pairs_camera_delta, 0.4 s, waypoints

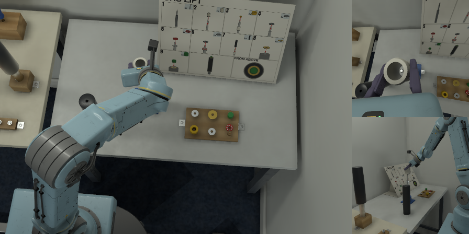R -80 -153 1255, -13 -52 85, 99 -16 5, 44. Camera 1415, 0 -33 -95

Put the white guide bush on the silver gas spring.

position x=-2 y=+41 z=+117 rotation rx=+0.0 ry=+0.0 rz=+0.5 grip=-9
